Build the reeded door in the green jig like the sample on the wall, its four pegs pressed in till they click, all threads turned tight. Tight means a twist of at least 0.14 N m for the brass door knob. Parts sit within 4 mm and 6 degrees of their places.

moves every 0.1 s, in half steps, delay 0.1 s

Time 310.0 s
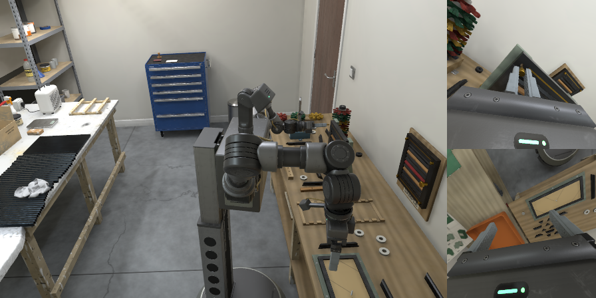C529 R568677421500600500522500598110e509609443 L646727721600500501501450413013e544676726

hold
L500500500501500498500
hold
hold
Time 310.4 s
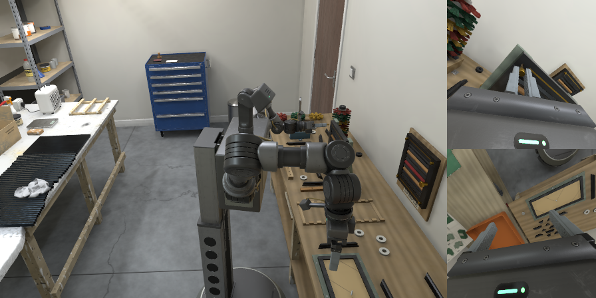C529 R568677421500600500522500598110e509609443 L646727721600500501501450413013e544676726

L507498499
L514498498
L514500498
L513502498
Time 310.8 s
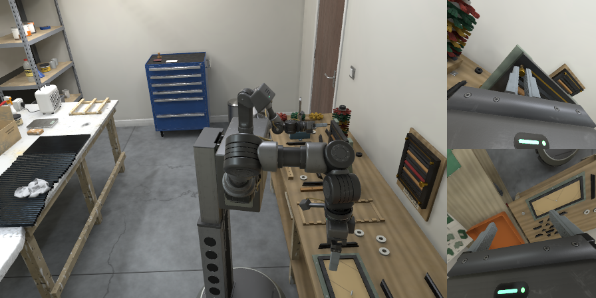C529 R568677421500600500522500598110e509609443 L647727721600500501501450413013e545676726

L512500499
L511498501
L508500502
hold
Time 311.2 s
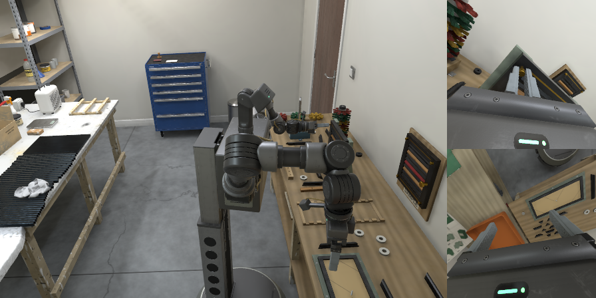C529 R568677421500600500522500598110e509609443 L650727721600500501501450413013e546677726

hold
L506500501
L511500501
L515500501
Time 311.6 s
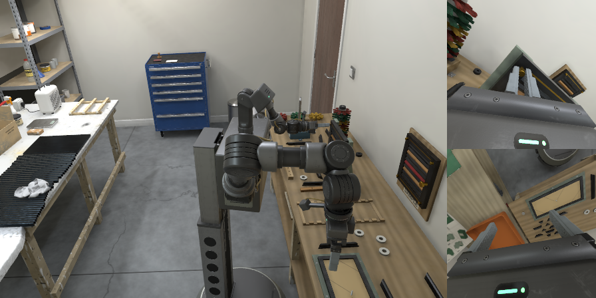C529 R568677421500600500522500598110e509609443 L651727721600500501501450413013e547678726

R502500501 L515500501
L508500502
L502500501500500500510
L502500501500500500505
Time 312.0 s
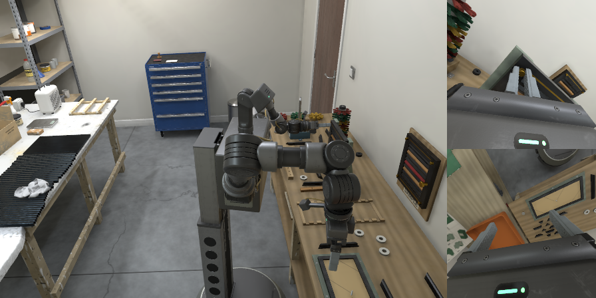C529 R568677421500600500522500598110e509609443 L652727721600500501501450413013e547678726

hold
hold
L497500501
L489500499
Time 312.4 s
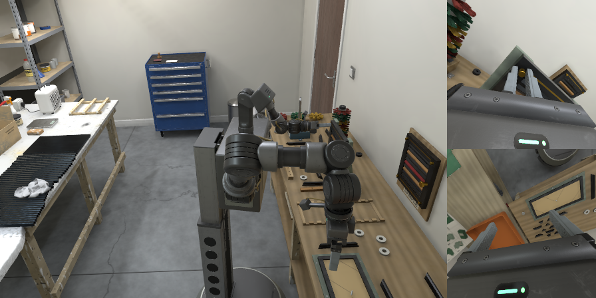C529 R568677421500600500522500598110e509609443 L652727721600500501501450413018e547678726

L482500500
L481500501
L484500501
L489500499
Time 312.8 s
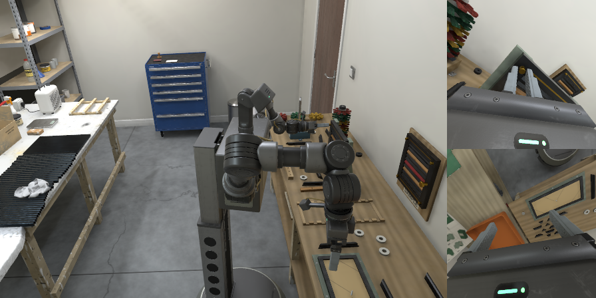C529 R568677421500600500522500598110e509609443 L648727721600500501501450413018e546677726

hold
hold
L502498501500500500483
hold
L500500500
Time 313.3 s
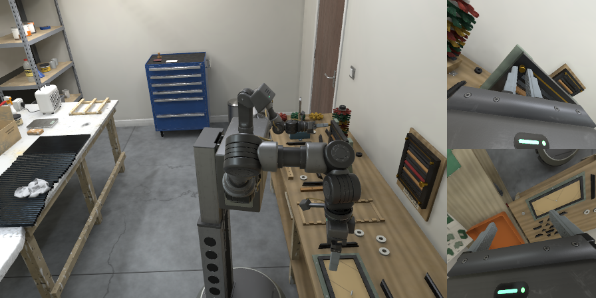C529 R568677421500600500522500598110e509609443 L648727721600500501501450413012e545677726

hold
L501500498
L507500499
L513500500
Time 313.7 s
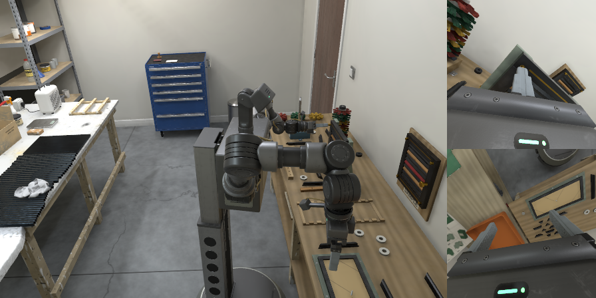C529 R568677421500600500522500598110e509609443 L648727721600500501501450413000e546677726

L515500501
L516500499
L522500500
L527500500
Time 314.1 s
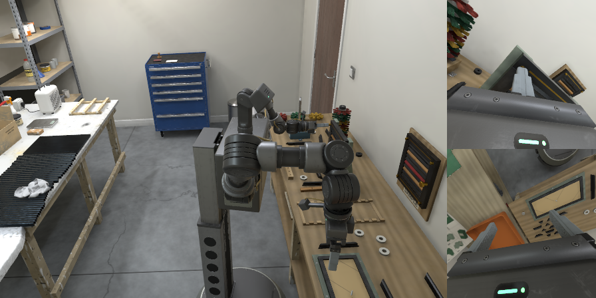C529 R567677421500600500522500598110e509609443 L650727721600500501501450413000e546677726

R504502500 L530500500
L530502500
hold
hold
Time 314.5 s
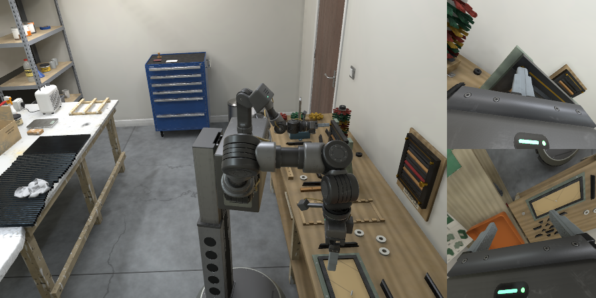C529 R567677421501600500521500598110e509609443 L651727721600500501501450413000e547678726

L530502500
hold
hold
L507500499
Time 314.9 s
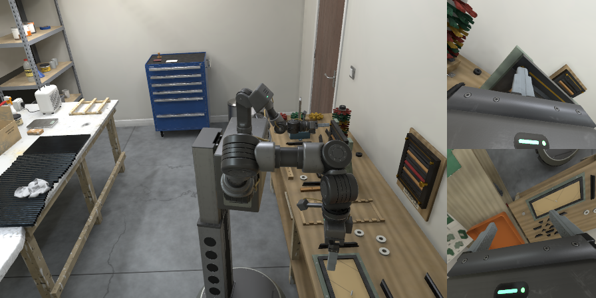C529 R566677421501600500522500598110e508609443 L651727721600500501501450413000e547678726

L482496500
R509502500 L458486498
L439470500e452468502
R496498500 L434442502e428452499
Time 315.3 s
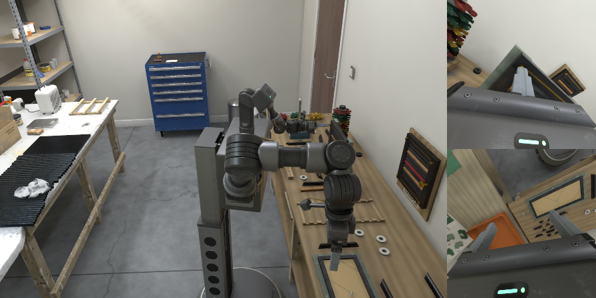C529 R569678421500600500522500598110e508609443 L648726720600500501501450413000e545675726

L440418503e421436492
L450410501500500500500
L454406498
R501500498 L454406497
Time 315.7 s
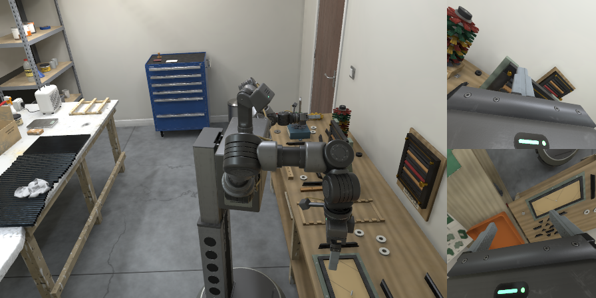C529 R568677421500600500522500598110e509609443 L633707721600500502501450413000e523657723

R495500497 L454412497
L463432497
L474452498
L490478502
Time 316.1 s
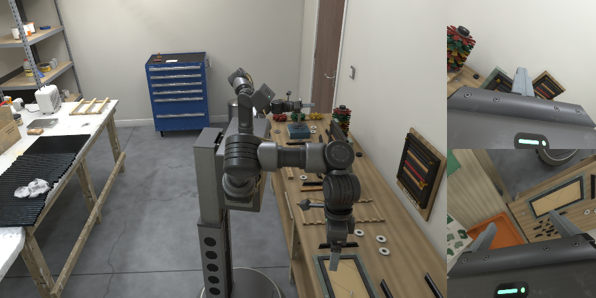C529 R568677421500600500522500598110e508609443 L625691720600500502501450413000e514646718

L499494502
hold
hold
hold
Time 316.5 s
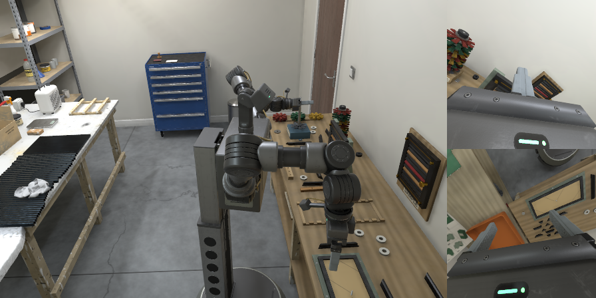C529 R568677421500600500522500598110e508609443 L623689720600500501501450413000e512644716

B500500496
B500500489
B500500480
B500500473
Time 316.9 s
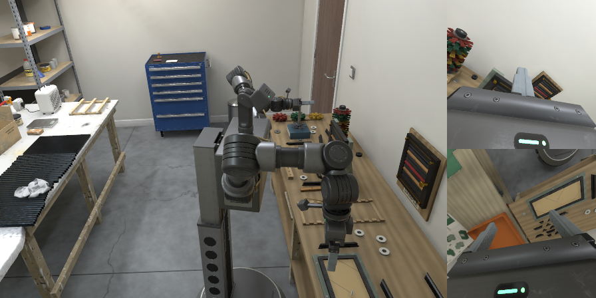C529 R565677419500600500524500597110e505609443 L626689718600500499499450413000e516644716

R498500499 L501500498 B500500465
R496500498 B500500459
L501498498 B500500452
L501498498 B500500446
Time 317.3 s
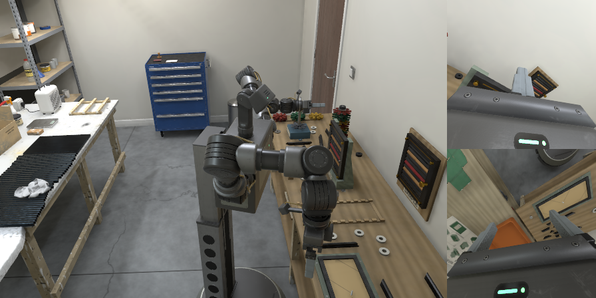C529 R547677414500600500535500594110e488609444 L642689703599500488490450414000e534644713

L501500498 B500500440
R498500499 L501500498 B500500436
B500500430
L501500498500502500500 B500500426
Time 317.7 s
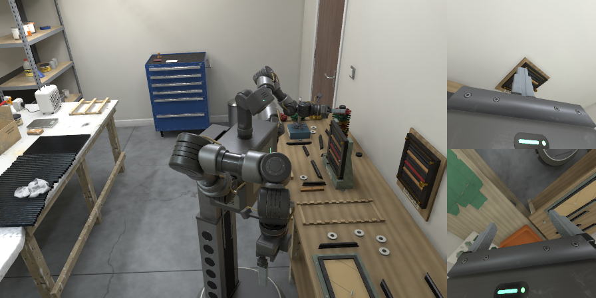C529 R521677409500600500549500587110e470609447 L662689679596500472476450417000e554644708

B500500423
B500500420
B500500419
B500500418
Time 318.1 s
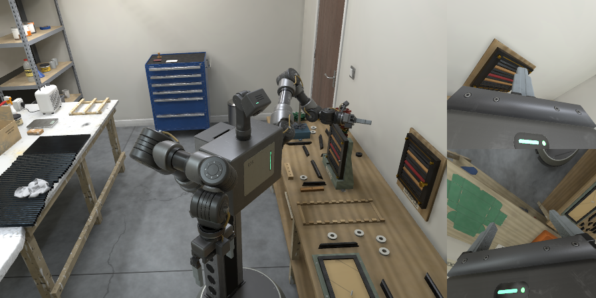C529 R477677410500600500570500571110e435609463 L684689633585500447454450426000e592644687

B500500418
B500500418
B500500419
B500500422
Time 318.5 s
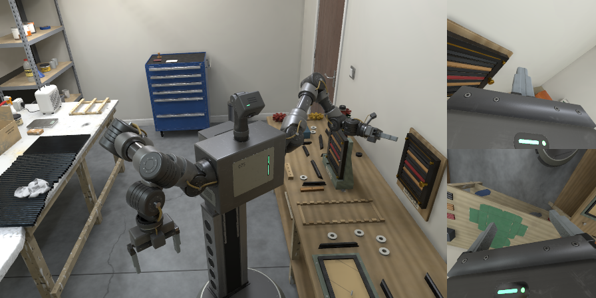C529 R442677420500600500584500554110e415609478 L693689592571500430439450438000e612644669

B500500425
B500500428
B500500433
L499500502 B500500437
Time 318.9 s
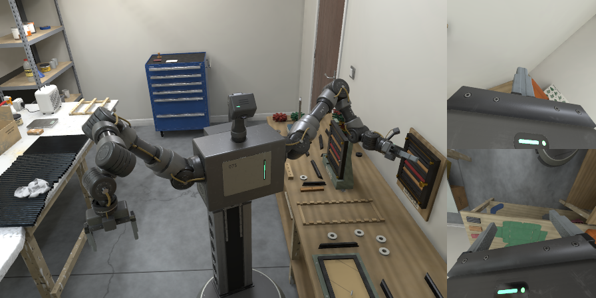C529 R405677441500600500595500530110e392609507 L692689543551500414425450456000e635644634

B500500442
B500500448
L501500503 B500500455
B500500461
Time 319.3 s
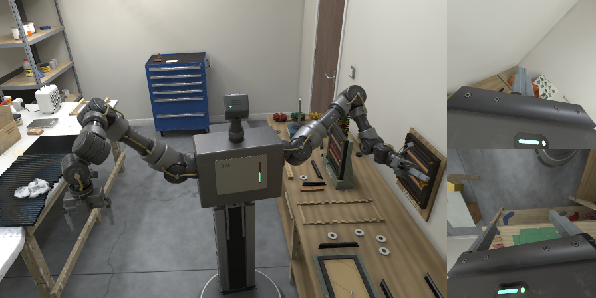C529 R385677458500600500599500515110e385609522 L685689514537500407419450468000e642644617

R501500498 B500500468
B500500477
R503498499 L502500501500498500500 B500500484
R503498499 L503500504 B500500491
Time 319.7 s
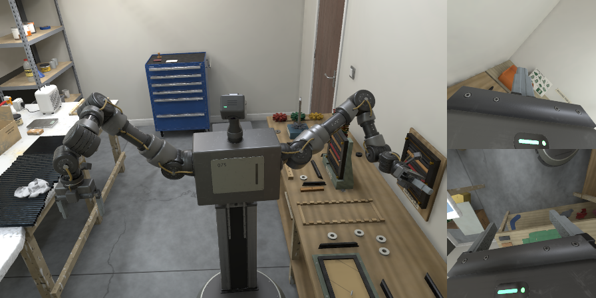C529 R374677471500600500600500504110e380609535 L678689496527500404416450477000e646644602

B497500497
B490500500
B479500501
B468500500
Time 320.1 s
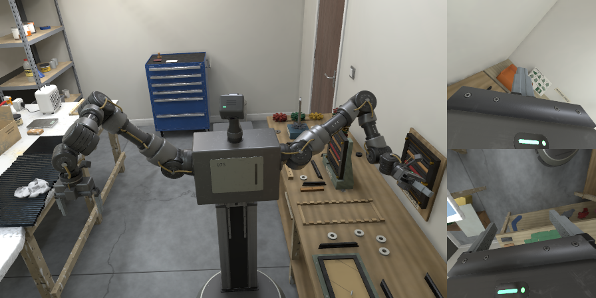C529 R373678475500600500600500503110e380609540 L677689496526500404416450477000e645644605

B457500500
B449500499
B443500499
B438500498
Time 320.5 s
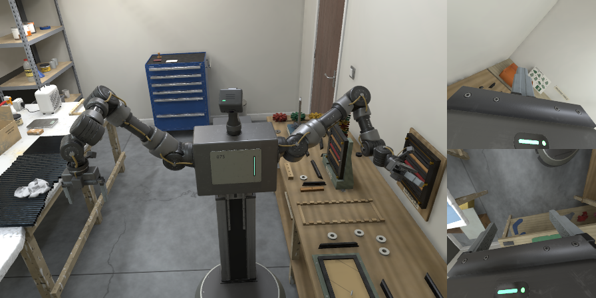C529 R372677496500600500600500503110e379609562 L676689517526500404416450477000e645644627

R500500500 B436500498
B435500498
B436500499
B440500499
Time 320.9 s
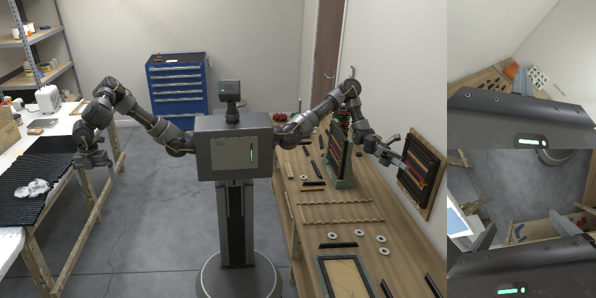C529 R371677521500600500600500503110e378609584 L675689541526500403416450478000e644644648

B445500499
B453500499
B462500499
B472500499
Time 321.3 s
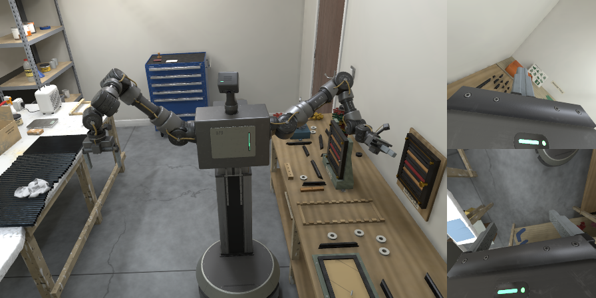C529 R370677548500600499600500503110e377609613 L674688567526500403416450478000e643644675

B483500500
B493500502
B499500511
B501500528
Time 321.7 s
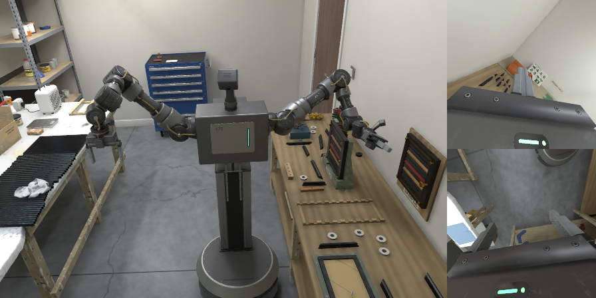C529 R370677554500600499600500503110e377609616 L674688574526500403416450478000e643644681

R502500496 L502500501 B501500546
R504498500 L503500506 B500500558
B500500563
B500500562
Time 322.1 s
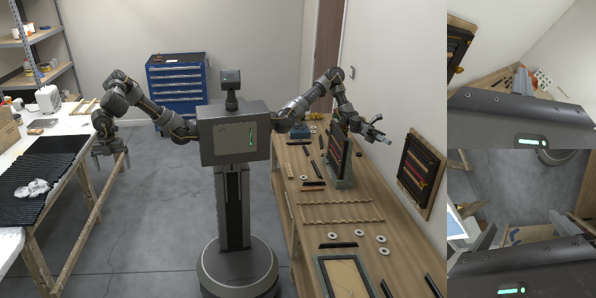C529 R386677535500600500598500517110e385609596 L684689599540500408420450466000e636644704

B500500556
B500500543
B500500528
R496500503 L498498499 B500500511
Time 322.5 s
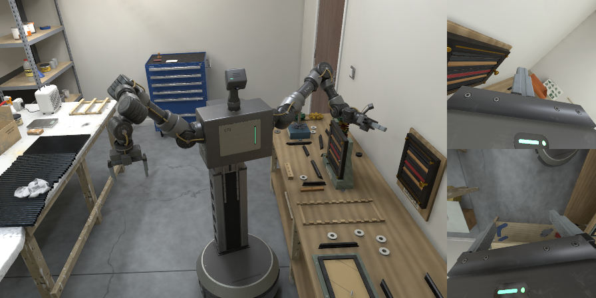C529 R404677520500600500595500531110e393609582 L690689626552500415426450455000e629644720

L499500497
hold
hold
hold
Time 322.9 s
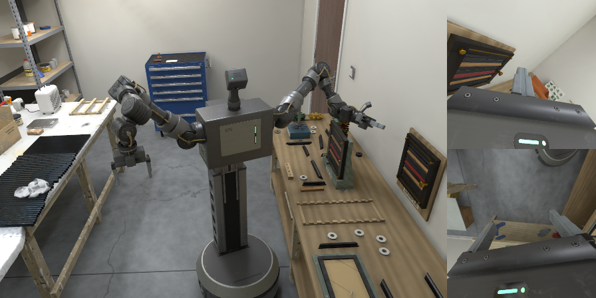C529 R407677518500600500594500533110e394609580 L690689630554500416427450453000e628644722

L500500500
R499500502
hold
hold
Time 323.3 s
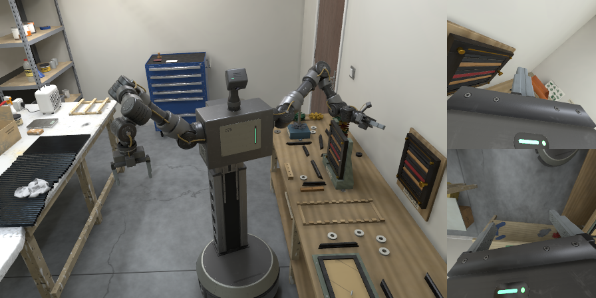C529 R406677518500600500594500533110e394609580 L690689629554500416427450453000e628644722

hold
L498510521507500504500
L497520546516502508510
L496528568526502511508
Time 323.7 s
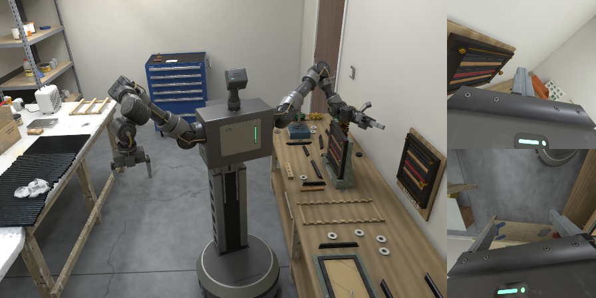C529 R407677518500600500594500533110e394609580 L690690633554504416428451451000e625640722

L496534581531502514512
L500538590532504517500
L503542590534504518513
L508544588535504516500
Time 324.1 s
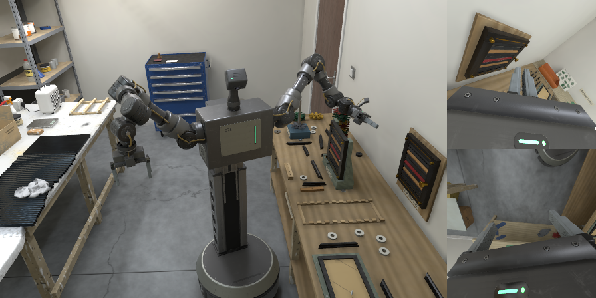C529 R406677518500600500594500533110e394609580 L689697648551525418431454444010e618631722

L511544587533504515510
L514550586534504518500
L516552583534504518510
L516560581534504518500
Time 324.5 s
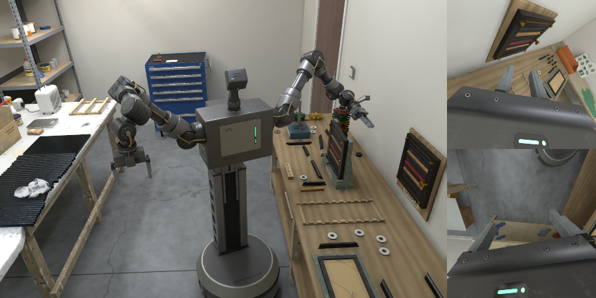C529 R406677518500600500594500533110e394609580 L692708670542555428435463434040e618625716

L517566575532506517500
L517572572532506517500
L515576566534506518500
L508580563534506518500
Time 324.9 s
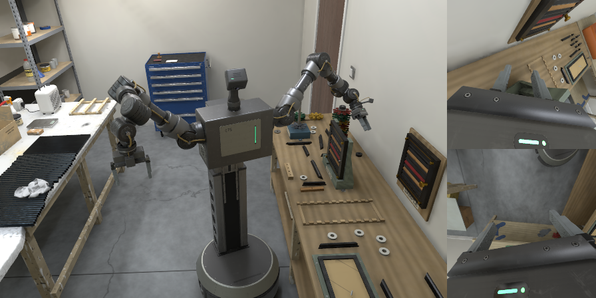C529 R406677518500600500594500533110e394609580 L696723686531576442436471429043e628629710

L503582558532504517500
L499584554532504517500
L496586555534506518500
L493586553534508518500
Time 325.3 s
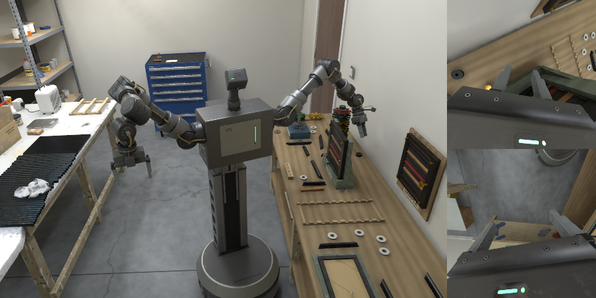C529 R406677518500600500594500533110e394609580 L696741699517591462436480425043e640637702

L490586549531506518500
L486586549531506518500
L484584548533506519500
L482580547531506518500
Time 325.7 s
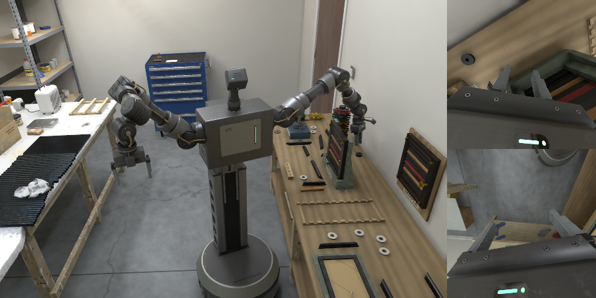C529 R406677518500600500594500533110e394609580 L694760710502599484435489425043e650649694

L484576544529506518500
L487560534523506512500
L490542524516504508500
L493520514509502505500
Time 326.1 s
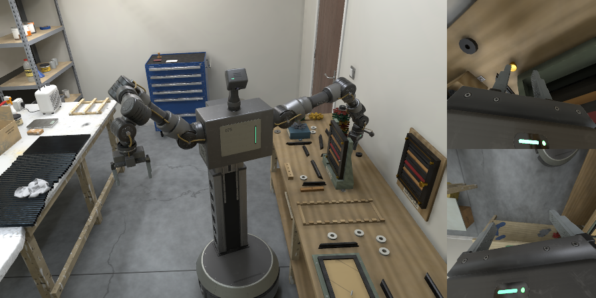C529 R407677518500600500594500533110e394609580 L691774718491600502432495427043e655659690

hold
hold
hold
hold
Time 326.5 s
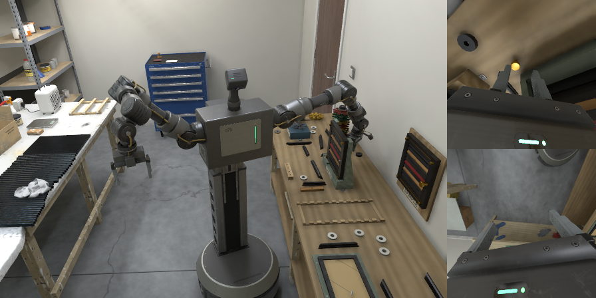C529 R406677518500600500594500533110e394609580 L690777720489599506432497427043e656662689

hold
hold
L495512509505500503500
L488526519510502507500
